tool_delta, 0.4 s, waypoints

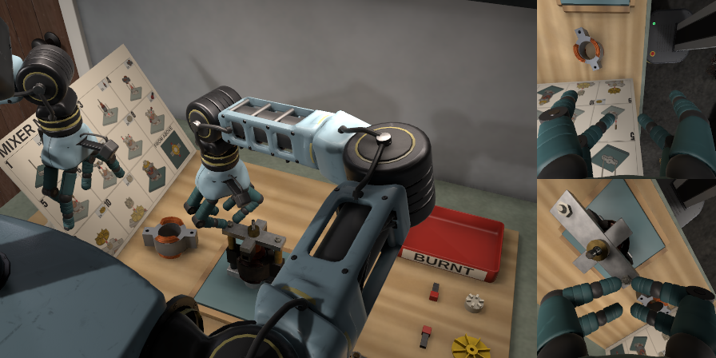R -83 635 654, 0 100 0, -88 0 -48, 10, tips 19 -13 109, 19 13 109, -19 12 109, -19 -12 109. L -315 569 655, 1 100 -1, -39 0 -92, 112, tips 19 64 132, 19 -71 129, -19 -24 131, -19 24 131. Base. Camera 780, -1 64 77, 100 1 0

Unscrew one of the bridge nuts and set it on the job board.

R502492500500500552500t500500501i500500501m500500500r500500500 L500500500500500500500t500500500i500500500m500500501r500500500 B500500500
